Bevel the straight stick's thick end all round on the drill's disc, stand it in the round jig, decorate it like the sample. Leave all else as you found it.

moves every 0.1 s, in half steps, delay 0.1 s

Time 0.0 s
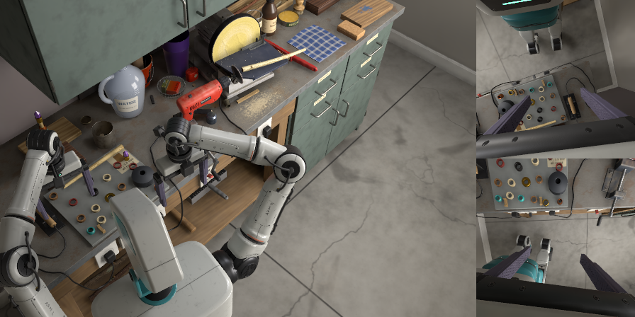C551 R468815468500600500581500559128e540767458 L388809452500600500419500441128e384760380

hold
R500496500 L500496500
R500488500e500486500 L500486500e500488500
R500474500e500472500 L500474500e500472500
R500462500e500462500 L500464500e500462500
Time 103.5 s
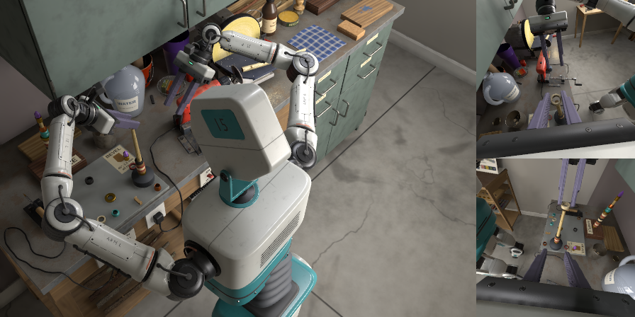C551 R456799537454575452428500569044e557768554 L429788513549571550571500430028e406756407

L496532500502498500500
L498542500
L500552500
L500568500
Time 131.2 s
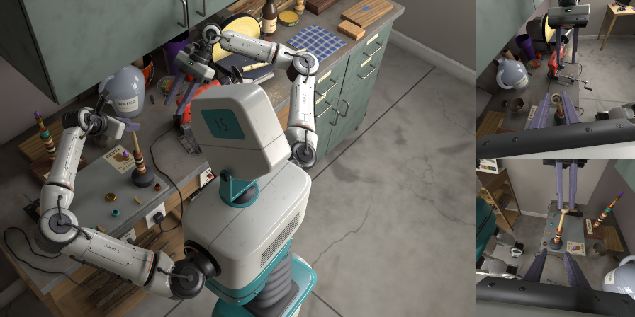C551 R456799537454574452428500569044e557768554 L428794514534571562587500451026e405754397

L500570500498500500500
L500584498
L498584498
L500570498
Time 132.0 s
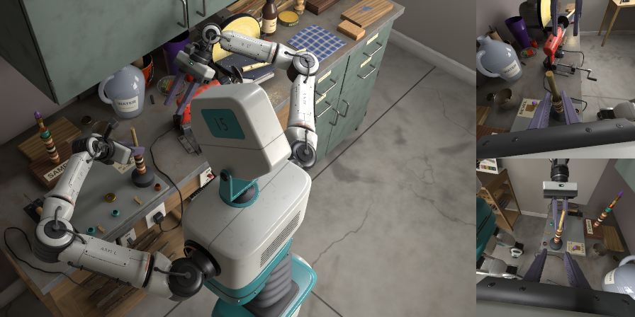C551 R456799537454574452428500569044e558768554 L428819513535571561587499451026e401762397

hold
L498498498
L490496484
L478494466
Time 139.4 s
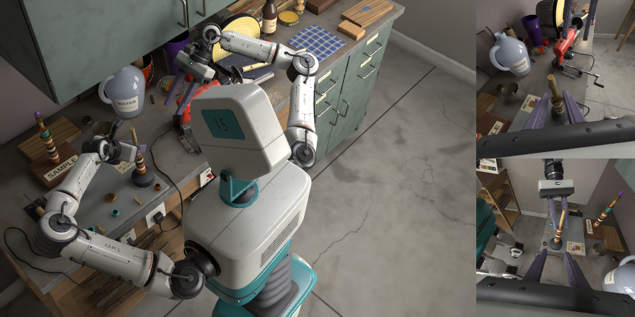C551 R456799537454574452428500569044e557768554 L428817514524571567594500467038e405753396

L500500496
L494498480
L486496462500500500506
L475500444
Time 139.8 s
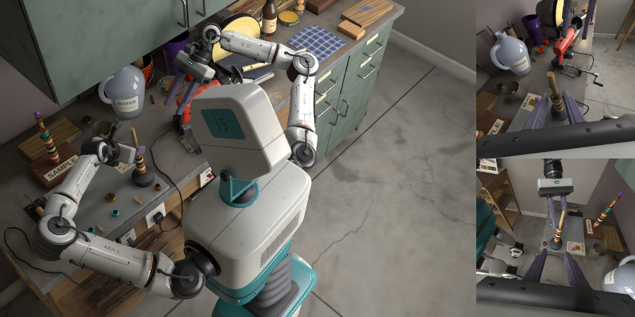C551 R456799537454574452428500569044e557768554 L427816511524571567594500467038e405753394

L465514436
L455544445
L448572461
L446584469
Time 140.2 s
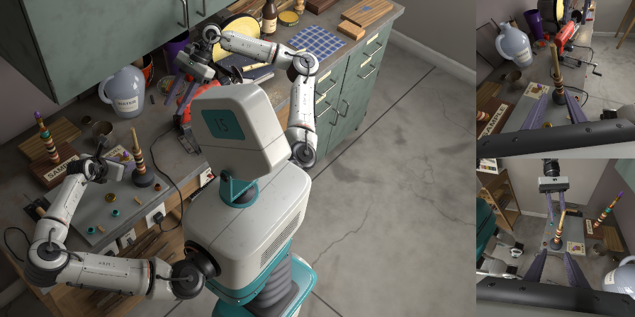C551 R456799537454574452428500569044e557768554 L419823499524570567594500467044e402759381

L446586471
L450580473
L454570477
L466550484
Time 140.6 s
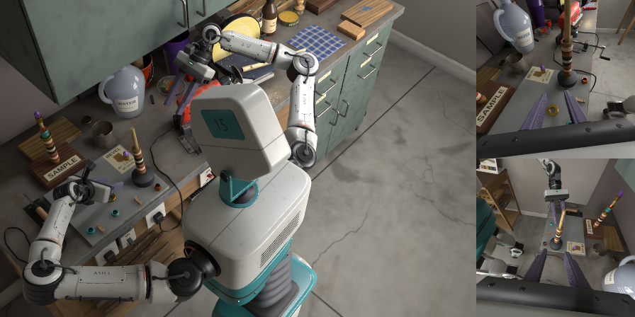C551 R456799537454574452428500569044e557768553 L406842492524571567594500466044e398774375

L478532488500498502500
L488518494
hold
L498502500
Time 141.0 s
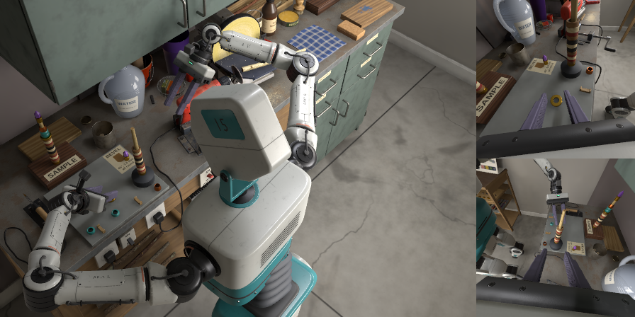C551 R456799537454574452428500569044e557768554 L403847490523571567594500467044e398777374

hold
hold
L502516506
L504534512e496510522
L504540514e496512522
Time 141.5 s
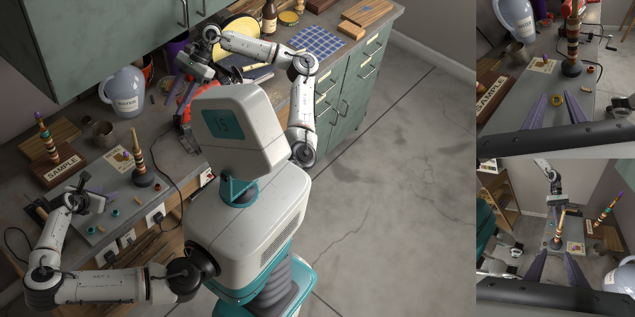C551 R456799537454575452428500569044e557768554 L403850491523571567594500467044e397778375

L504534512500500500460e496516520
L502520506500500500460e498512512
L502506502500500500460e500502504
Le500500502
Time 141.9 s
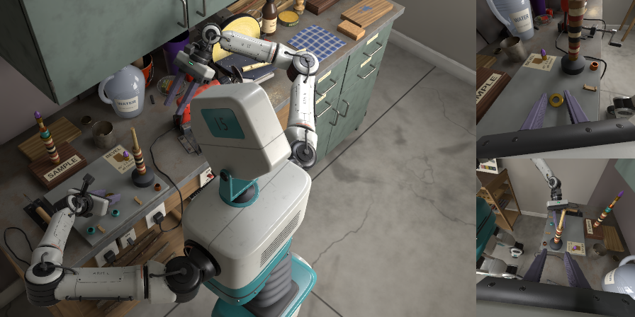C551 R456799537454575452428500569044e558768554 L404856493523571567594500467044e397780379

L500498500500500500460
hold
L500498500
L500482500
L502462500
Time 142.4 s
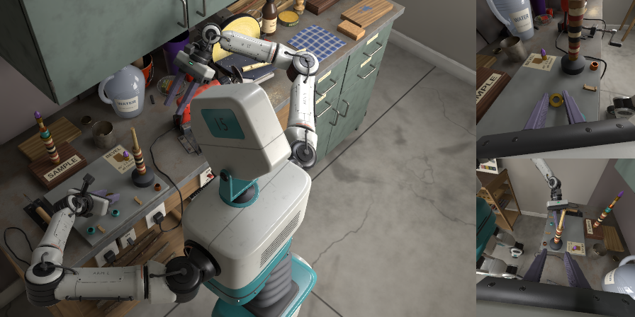C551 R456799537454575452428500569044e558768554 L404856493523571567594500467036e397780379

L506440504
L510424508
L514406514e510448500
L518394516e512446504
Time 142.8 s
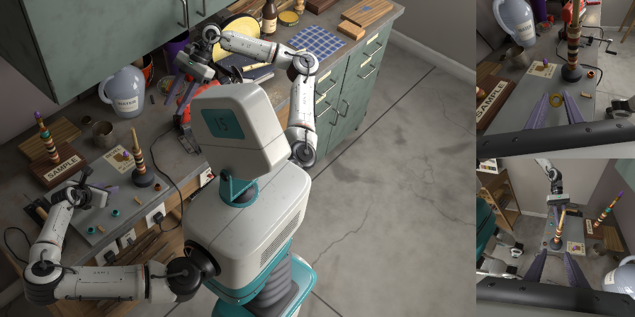C551 R456799537454574452428500569044e558768554 L405841495523571567594500467036e398771378

L520390516e514448504
L520388516e516448506
L518388516e516452508
L518388516e516456512
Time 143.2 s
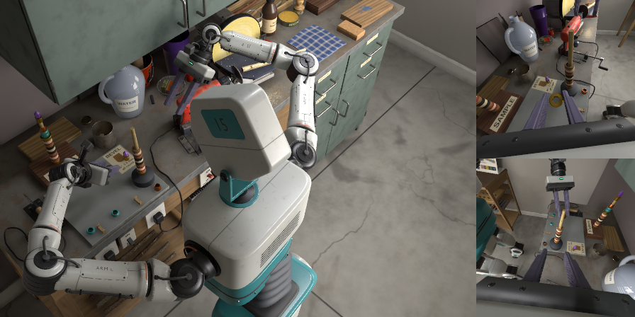C551 R456799537454574452428500569044e557768554 L409820498523571567594500467036e401762379

L520390516e518456514
L524394520e520456520
L534414528e520458530
L544442538e520464536
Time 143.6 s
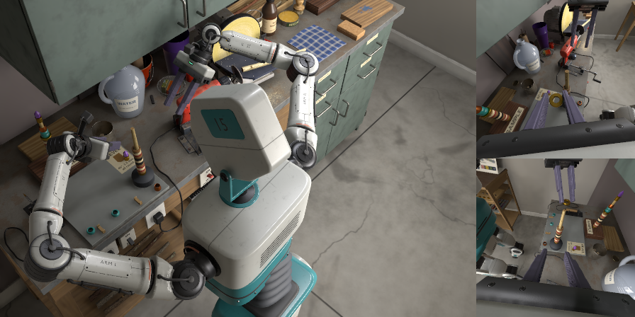C551 R456799537454575452428500569044e557768554 L413795501523571567594500467036e405752382

L550472545e518472540
L550494545e516480540
L542502536
L530502524
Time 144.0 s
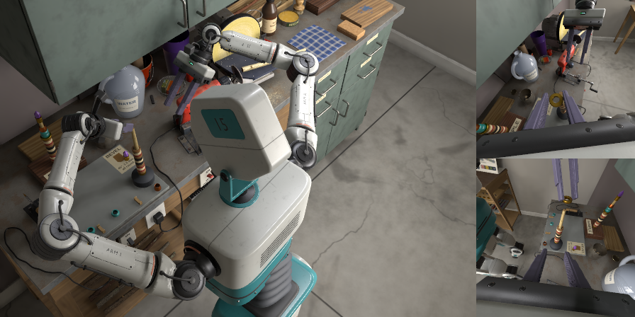C551 R456799537454575452428500569044e557768554 L424788511523571566594500467036e409746391

L516500512
hold
hold
hold
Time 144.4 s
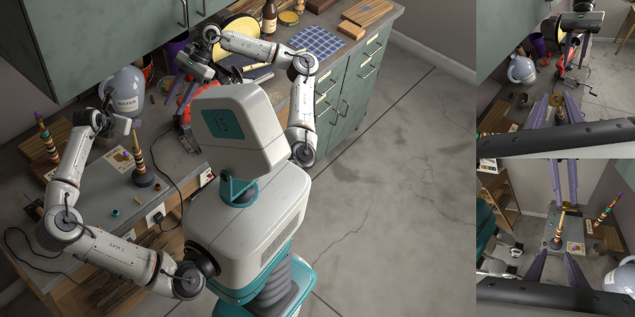C551 R456799537454575452428500569044e557768554 L428788514523571567594500467036e410744394

L500516500
L500530502
L498540502
L498546500
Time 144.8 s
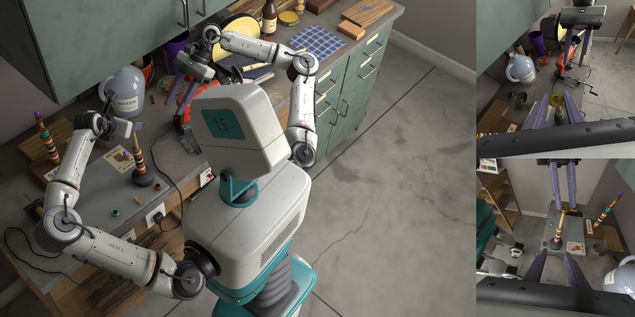C551 R456799537454574452428500569044e557768554 L428792514523571567594500467036e409746394

L500558500
L500566500
L500566500
L500558498e492514504
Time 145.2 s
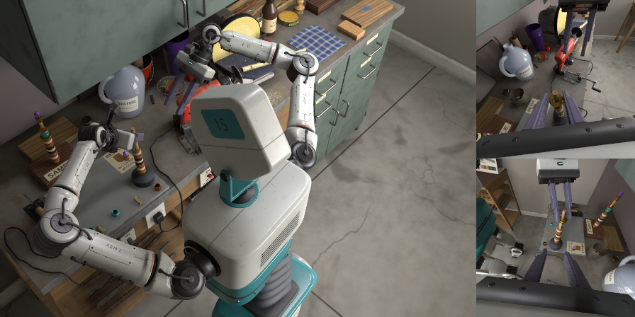C551 R456799537454575452428500569044e557768554 L428807514523571567594500467036e406751395

L500546498e496510504
L500530500500500500510e496508504
L502516500500500500509e498504502
hold
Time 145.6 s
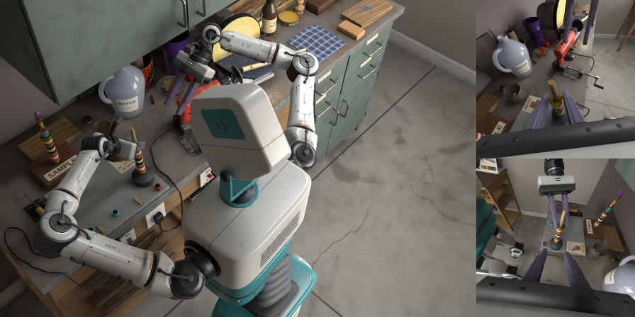C551 R456799537454574452428500569044e557768554 L428814514523571567594500467037e405752395

hold
L498498498
L492498484
L486496464500500500490
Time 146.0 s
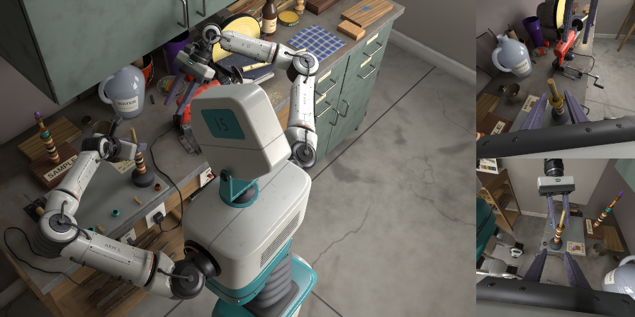C551 R456799537454574452428500569044e557768554 L427814513523571567594500467045e405753394

L481498444
L475506434
L471530434
L471556438
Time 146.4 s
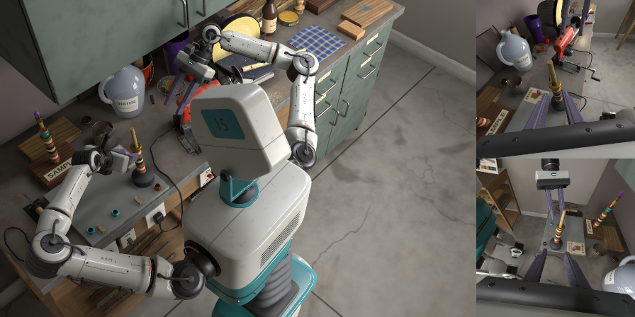C551 R456799537454574452428500569044e557768554 L422817499523570567594500467035e403756380

L471572440e491540446
L471576442e493542450
L471574442e495544450
L471574442e497548452
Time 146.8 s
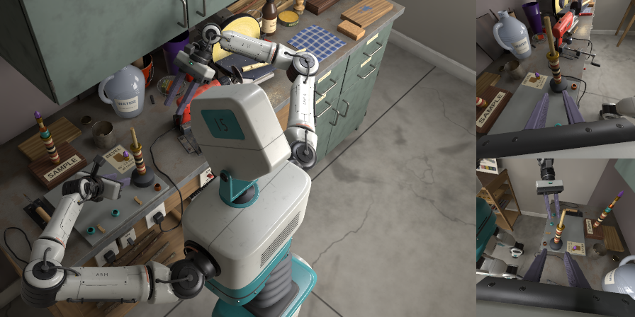C551 R456799537454574452428500569044e557768554 L416830488523570567594500467035e401763371

L473568448e500540458
L476560456
L482544468
L488528478
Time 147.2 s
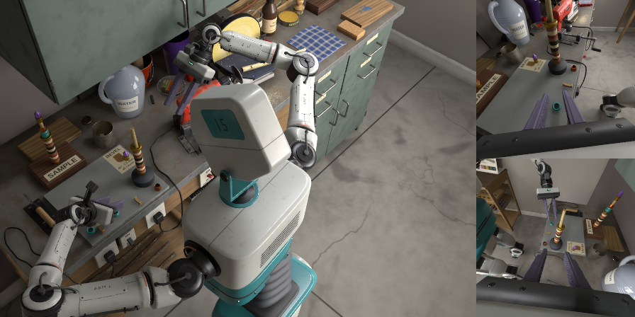C551 R456799537454574452428500569044e558768554 L411845477523570567594500467035e401772362

L494514488
L496506496
L498502500
hold
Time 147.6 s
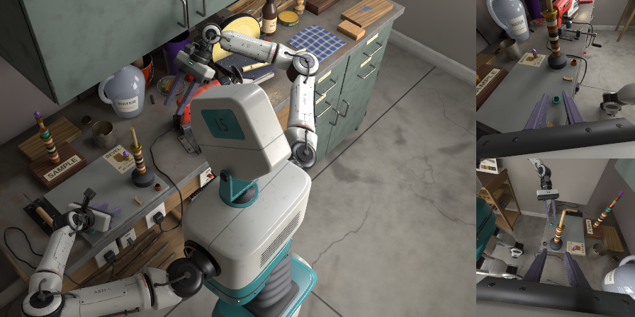C551 R456799537454574452428500569044e557768554 L410847475523571567594500467035e402775359

L500500500
hold
L500502500
L502518506
L504534512
L504538512
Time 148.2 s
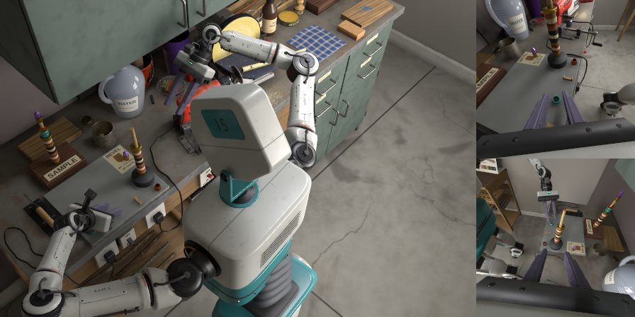C551 R456799537454575452428500569044e557768554 L410850476523571567594500467035e401776360

L504532510500500498465
L504520506
hold
hold
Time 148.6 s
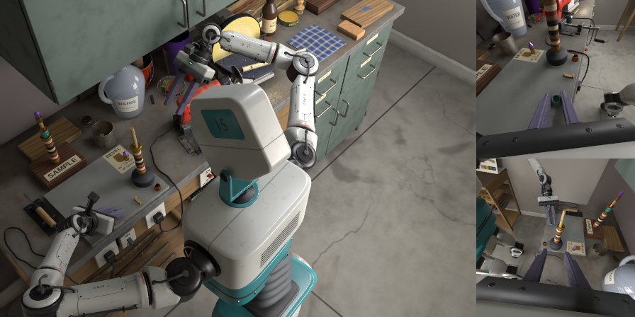C551 R456799537454575452428500569044e557768554 L411856478524570567594499467026e400778364

L500496500
L500480500
L500460504
L506438512
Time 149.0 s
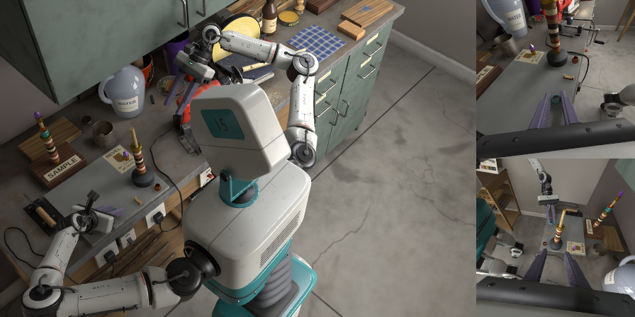C551 R456799537454574452428500569044e557768554 L411851478524570567594499467025e400776363

L512418522e506456508
L516404532
L518394536
L520388538
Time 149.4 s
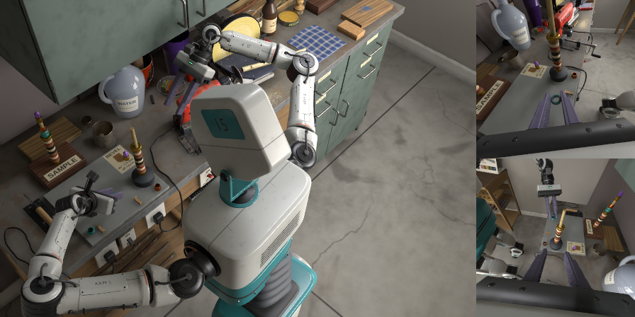C551 R456799537454574452428500569044e557768554 L413834483524571567594499467025e401769365

L520388538
L520388538e514446530
L520388540e518444534
L520388540
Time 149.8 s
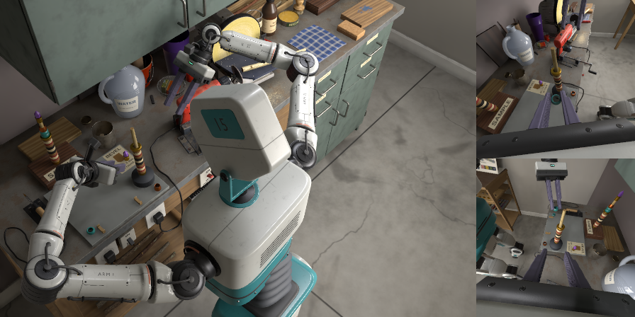C551 R456799537454575452428500569044e557768554 L418806493524571567594499467025e404755373

L520396540
L523420546
L525448550
L522476544
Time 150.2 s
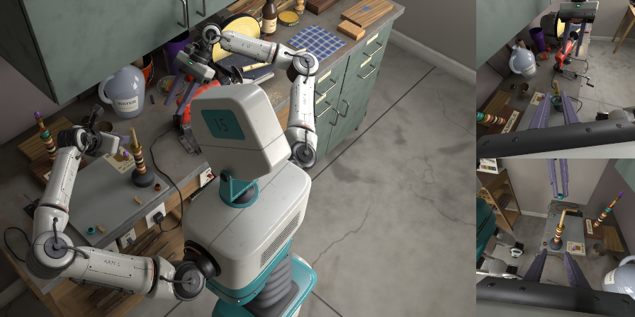C551 R456799537454575452428500569044e557768554 L423788503524571566594499467025e408747383

L516496532
L508504518
L502502508
hold
